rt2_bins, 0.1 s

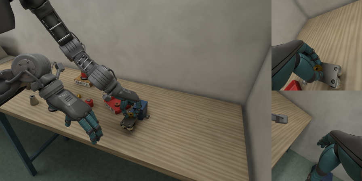R 459 -23 200, 0 0 -100, 100 0 0, 96, tips 15 -12 123, 21 106 124, 4 106 125, -13 107 122. L 505 217 79, 1 0 -100, -74 -67 0, 19, tips 16 -30 124, 24 -63 125, 6 -66 125, -10 -43 55. Base. Camera 763 -308 597, -34 76 -56, 92 40 -1

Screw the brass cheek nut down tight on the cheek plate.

0 128 128 128 128 128 128 0 128 128 128 128 128 128 128 128 128 128 128 128 128 128 128 128 128 102 244 128 128 128 128 128 128 128 128 128 128 128 128 128 128 128
